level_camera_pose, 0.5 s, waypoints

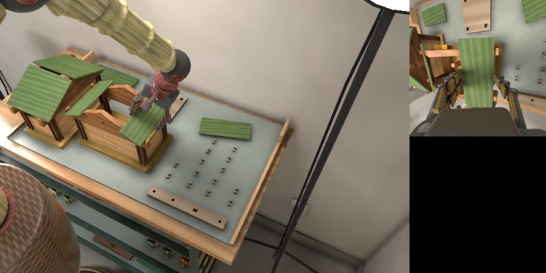R -180 829 761, -38 91 19, 81 42 -41, 79. Base. Camera 1025, 0 77 63, 100 0 0
R455707440462591519581542459079 B500500500

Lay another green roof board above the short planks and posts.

R454709441462591519581543459070
